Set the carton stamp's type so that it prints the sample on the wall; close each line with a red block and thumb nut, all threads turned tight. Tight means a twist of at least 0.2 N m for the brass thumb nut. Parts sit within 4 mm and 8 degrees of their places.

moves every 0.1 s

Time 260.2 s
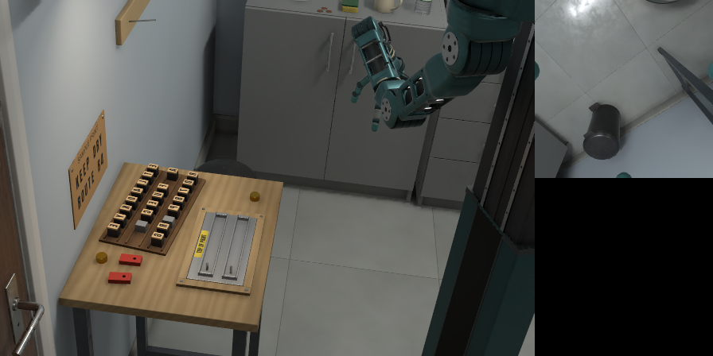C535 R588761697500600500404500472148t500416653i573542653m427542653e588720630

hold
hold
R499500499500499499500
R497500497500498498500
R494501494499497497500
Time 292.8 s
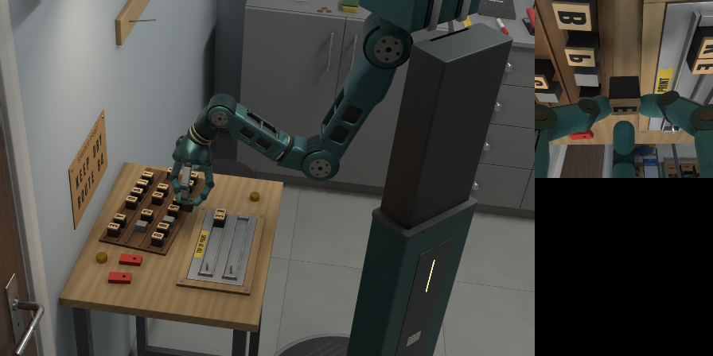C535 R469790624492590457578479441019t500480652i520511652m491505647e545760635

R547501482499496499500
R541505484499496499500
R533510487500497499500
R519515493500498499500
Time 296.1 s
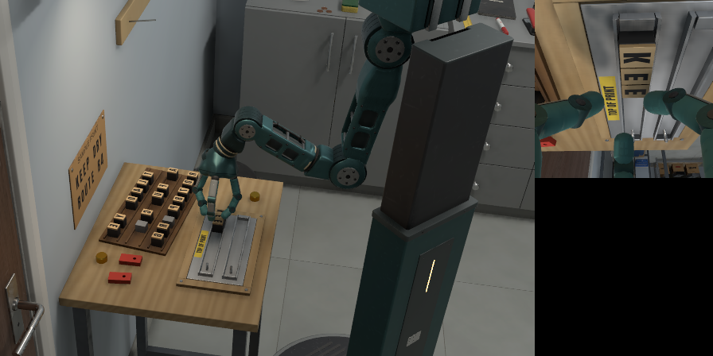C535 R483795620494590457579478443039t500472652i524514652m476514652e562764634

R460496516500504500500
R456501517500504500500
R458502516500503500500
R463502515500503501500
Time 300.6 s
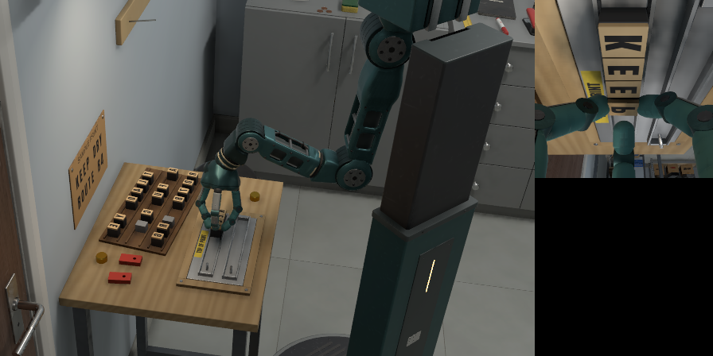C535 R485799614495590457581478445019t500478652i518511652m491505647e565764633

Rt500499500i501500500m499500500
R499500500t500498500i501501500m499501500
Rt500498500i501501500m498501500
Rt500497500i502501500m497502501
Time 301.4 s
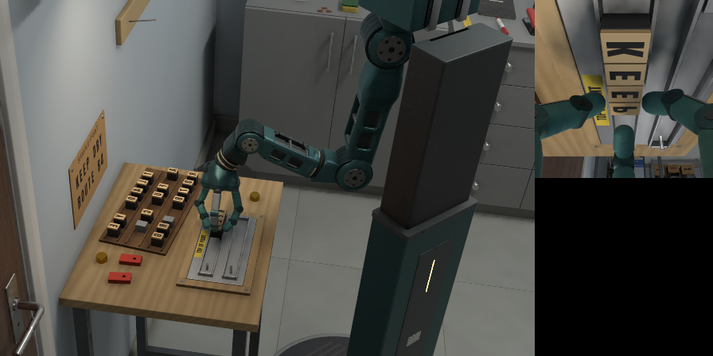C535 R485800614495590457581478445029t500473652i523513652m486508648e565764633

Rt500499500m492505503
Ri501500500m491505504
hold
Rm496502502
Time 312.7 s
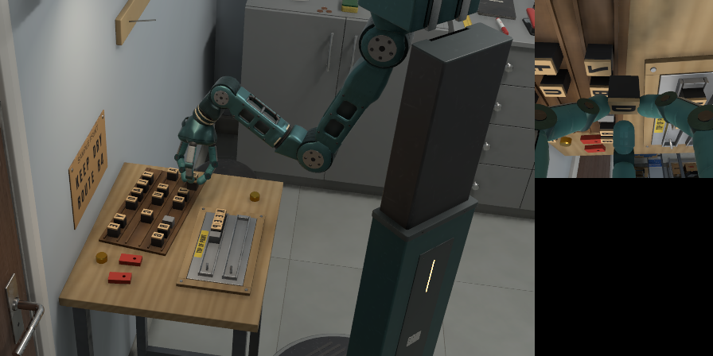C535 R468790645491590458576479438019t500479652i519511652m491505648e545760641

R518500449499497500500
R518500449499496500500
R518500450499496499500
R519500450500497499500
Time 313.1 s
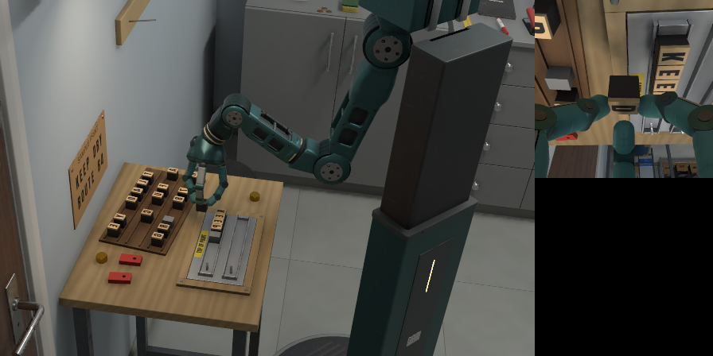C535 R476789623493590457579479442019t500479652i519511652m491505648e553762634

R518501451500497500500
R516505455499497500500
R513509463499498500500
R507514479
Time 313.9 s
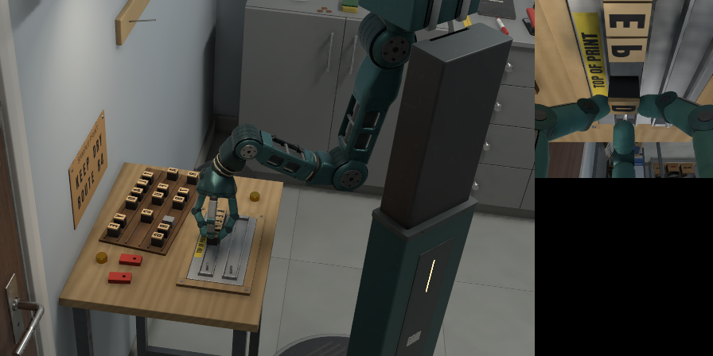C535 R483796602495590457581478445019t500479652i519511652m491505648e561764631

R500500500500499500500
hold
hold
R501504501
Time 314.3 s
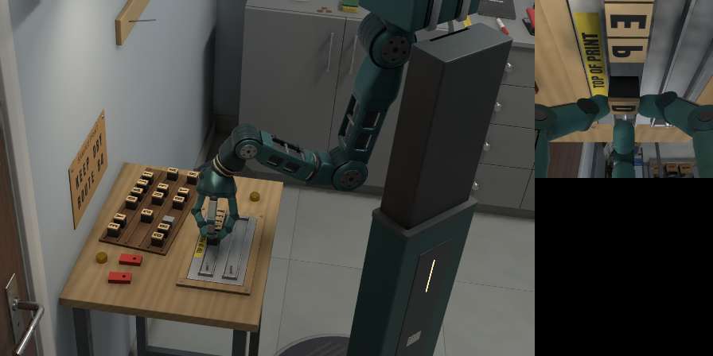C535 R483796602495590456581478446019t500479652i519511652m491505648e561764631

R502508502
R503509502
R501508503t500506497i492495497
Rt500502499i497498499
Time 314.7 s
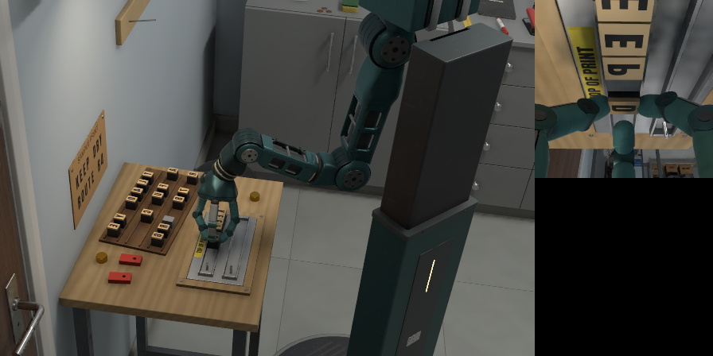C535 R484800603495590456581478446019t500479652i519511652m491505648e563764631

Rt500499500i501500500
R500500500t500499500i501501500m499501500
Rt500498500i502501500m498501500
Rt500498500i502501500m497502500
Rt500495500i504502500m492504502
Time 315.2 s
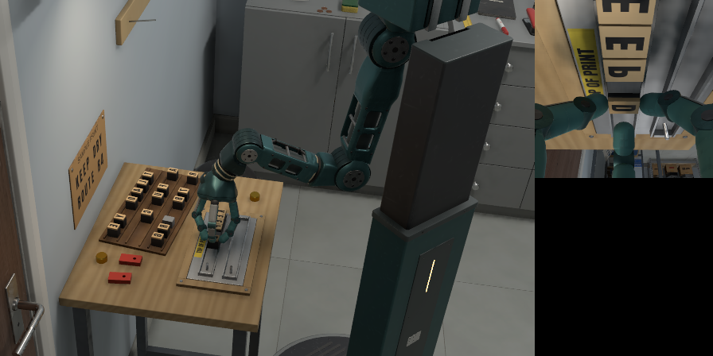C535 R484800603495590457581478446024t500476652i521512652m489506648e563764631

Rt500495500i504502500m490506503
Rt500497500m490506504
Ri501501500m492505503
hold
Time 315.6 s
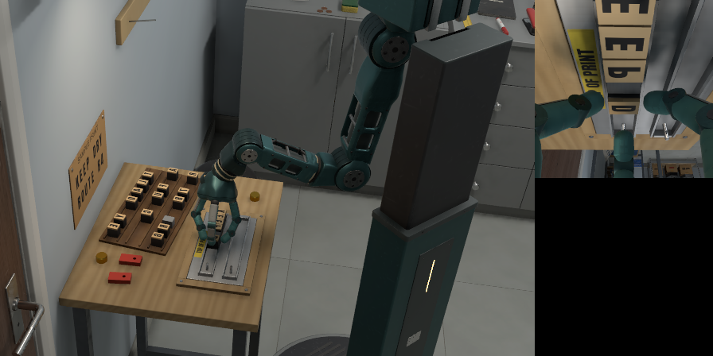C535 R484800603495590456581478446038t500472652i524514652m478512652e563764631

Rm497502501
hold
hold
R500491500
R497482501
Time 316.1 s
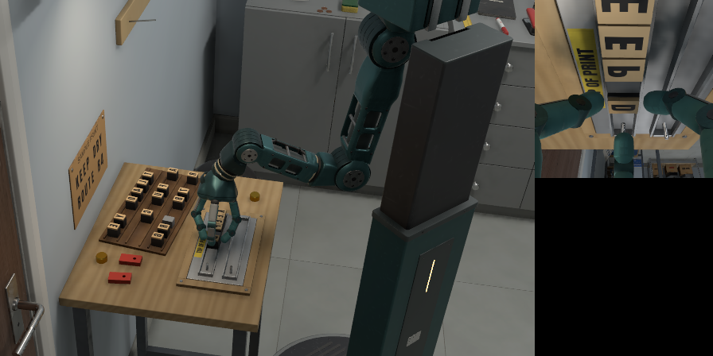C535 R484799603495590456581478446039t500472652i524514652m476514652e562764631

R483483505500502500500
R468490509500504500500
R457496512500505500500
R453500513500505500500
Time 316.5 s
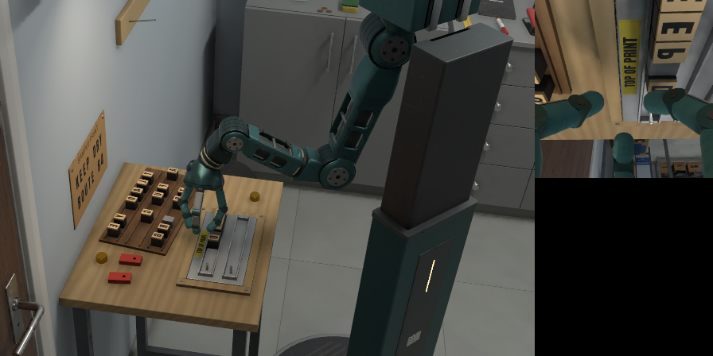C535 R475794606493590457579478443039t500472652i524514652m476514652e551762630

R454502513500505500500
R458502511500505500500
R468502509500504500500
R479501506501503501500
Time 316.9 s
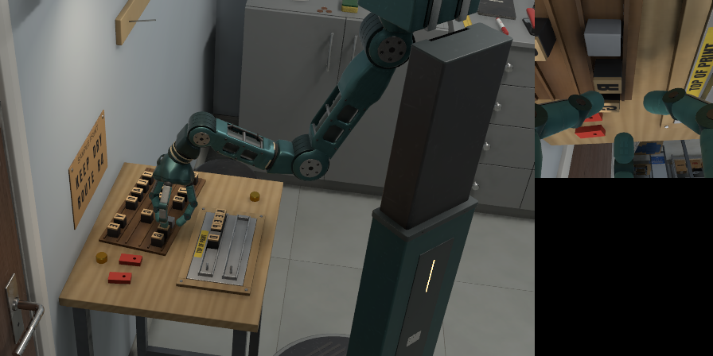C535 R455795612491590457575477438039t500472652i524514652m476514652e537757631

R490500503
R497500501
hold
hold
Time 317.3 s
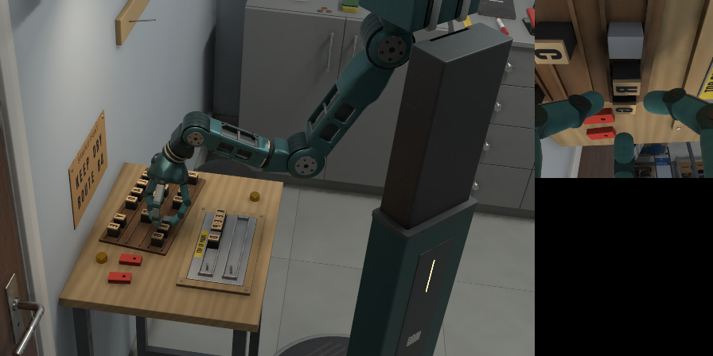C535 R452795613490590458574478436039t500472652i524514652m476514652e535756631

R501505499500499500500
R501509497
R502512498
R501512499t500503500i498499500m502499500
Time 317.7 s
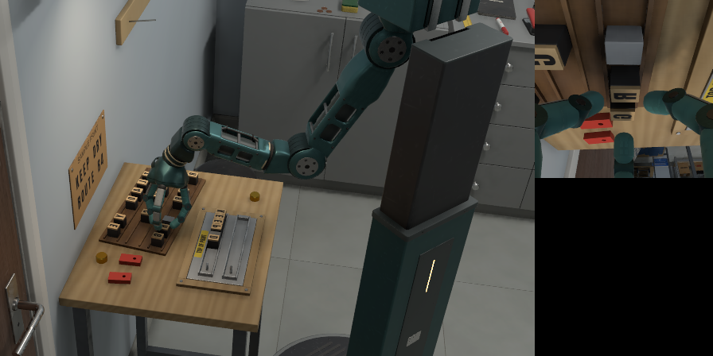C535 R453798612490590458575478437039t500472652i524514652m476514652e536756630

R501508500t500505500i496498500m504498500
R500504500
Rt500505500i496498500m504498500
Rt500505500i496498500m504498500
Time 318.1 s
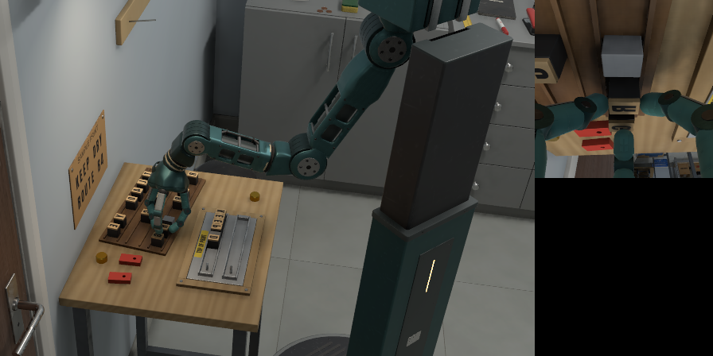C535 R453800612490590458575478437030t500477652i521512652m480512652e536757630

Rt500501500i499499500m501500500
Rt500503498i495497497m504498498
Rt500506497i491495495m507496496
R500499500t500508496i489494494m509495495
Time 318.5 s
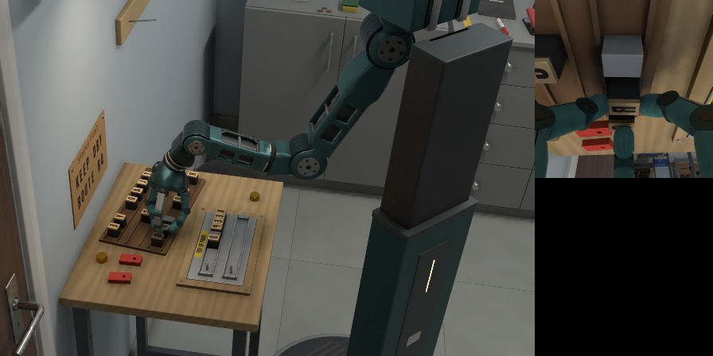C535 R453800612490590458575478437025t500478652i519511652m484509651e536757630

R500497500i491495496
R500490500t500509496i490494496
R501482499t500508497m502499500
R508475496500499500500
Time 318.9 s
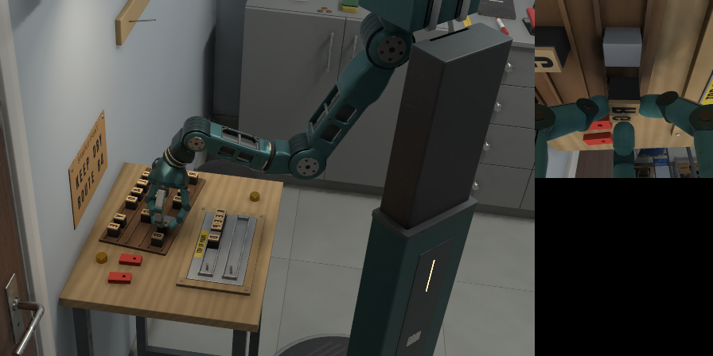C535 R453798612490590458575478437020t500478652i519511652m490506647e536756630

R518475492500497500500
R532484485500496500500
R542494480500496500500
R547500478500495499500
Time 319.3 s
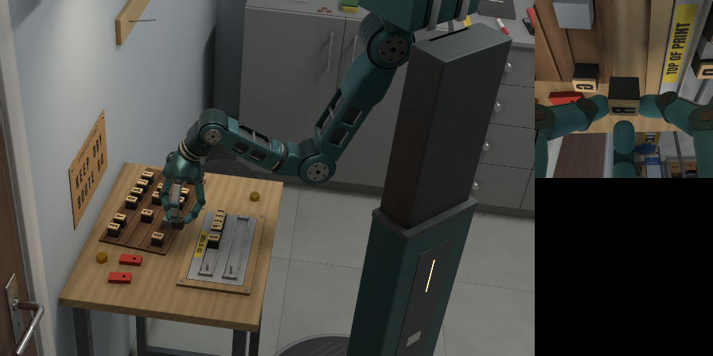C535 R465789606492590457577479440019t500478652i519511652m491505648e544760629

R546501479499495499500
R540505481499496499500
R531510485500497499500
R518515492500498500500
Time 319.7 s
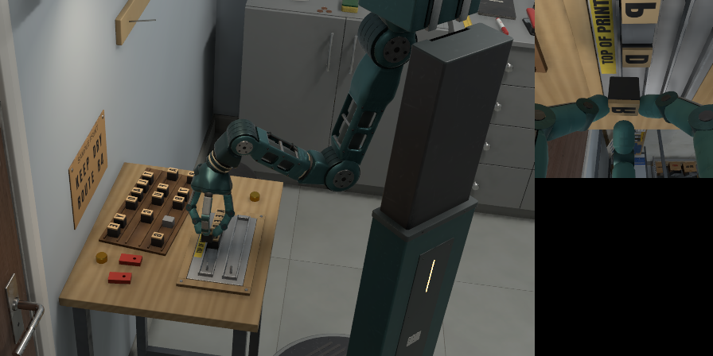C535 R482791598495590457581478445019t500478652i519511652m491505648e557763629

R506517497
R500511500
hold
hold
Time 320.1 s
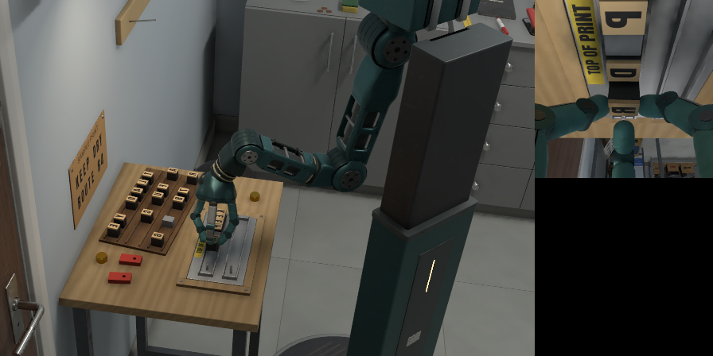C535 R483796597495590457581478445019t500478652i519511652m491505648e560764630

R500500500
R500501500
R500503502500499500500
R500506503
R500508503500499500500
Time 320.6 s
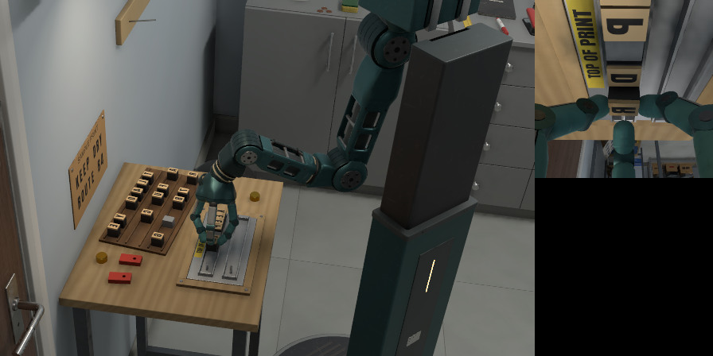C535 R483797598495590457581478446019t500478652i519511652m491505648e560764630

R500508502
R500506502
R500504503t500506498i493495497
Rt500502499i498498499
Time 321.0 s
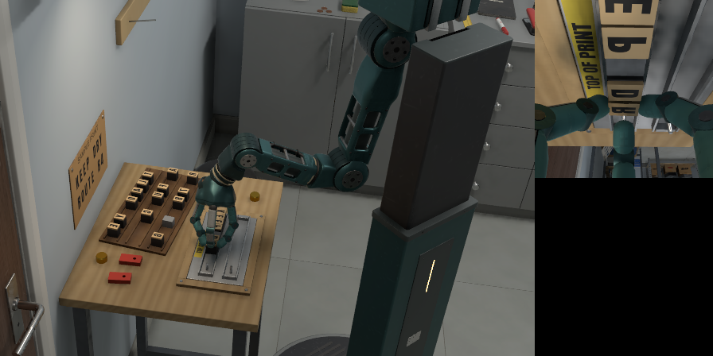C535 R483800599495590457582478447019t500478652i519511652m491505648e561764630

Rt500499500i501500500
Ri501501500m499501500
Rt500498500i501501500m498501500
Rt500497500i502501500m497502500
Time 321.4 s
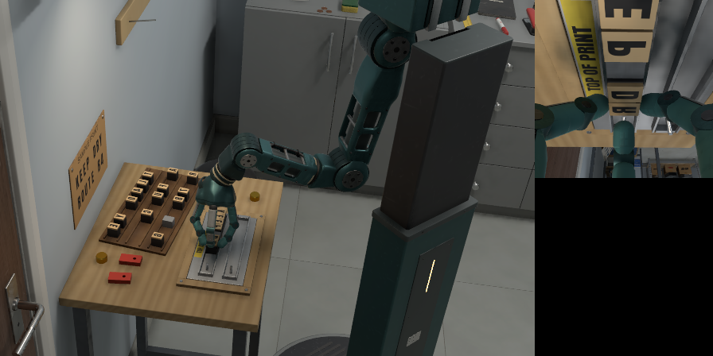C535 R483800599495590457582478447022t500477652i521512652m491505648e561764630

Rt500496500i503502500m496502501
hold
Rt500499500m496502501
Rm492505502
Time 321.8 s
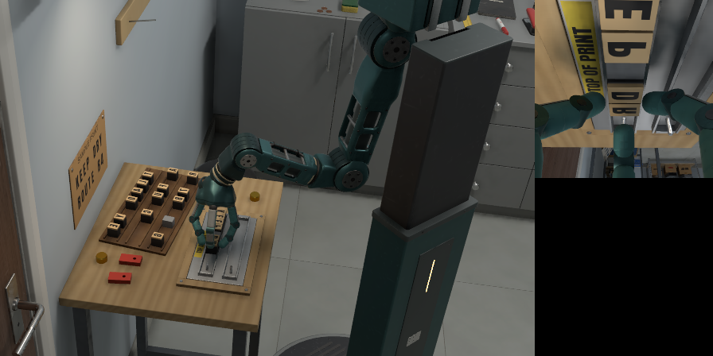C535 R483800599495590457582478446029t500473652i523513652m487507648e561764630

Rt500499500m491505503
Rm492505503
hold
Rm497502501
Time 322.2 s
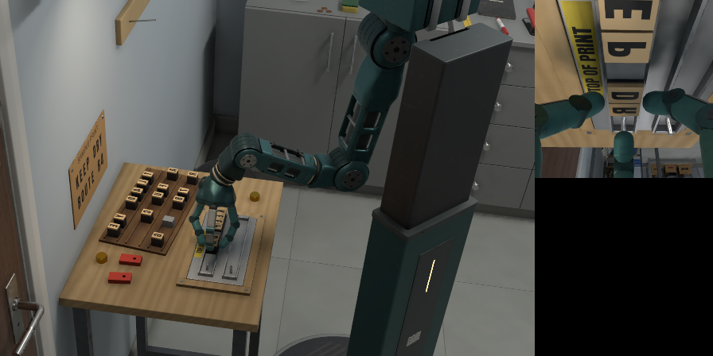C535 R483800599495590457582478446037t500472652i524514652m478513652e561764630

Rm498501501
R500498500
R500489500
R496481501
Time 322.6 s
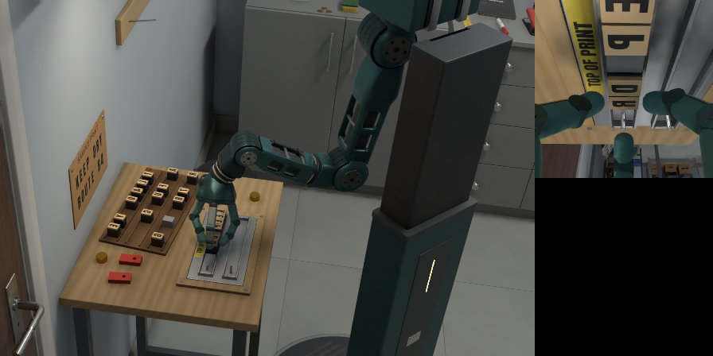C535 R483797599495590457582478446039t500472652i524514652m476514653e561764630

R480482506500501500500
R463489512500502500500
R452496516500503500500
R448500518500504500500
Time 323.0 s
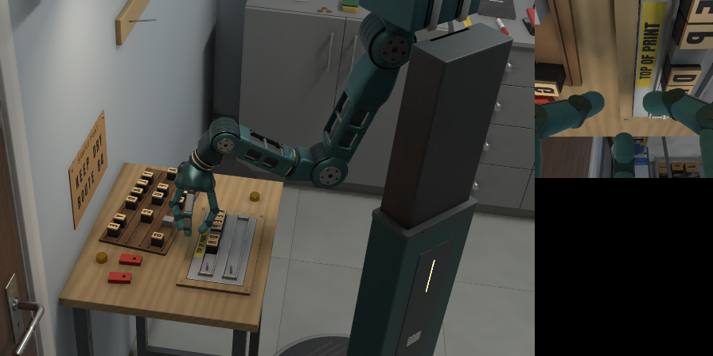C535 R470793603494590457580478444039t500472652i524514652m476514653e548761629

R447502518500504500500
R448502518500504500500
R449501517500504500500
R449501517501504501500
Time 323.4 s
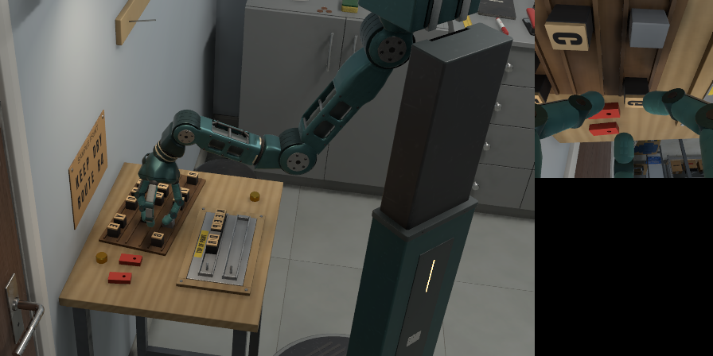C535 R448794611493590456577477440039t500472652i524514652m476514653e530753630

R450501517501504501500
R452501516500504501500
R461501513500503501500
R473501509501502501500
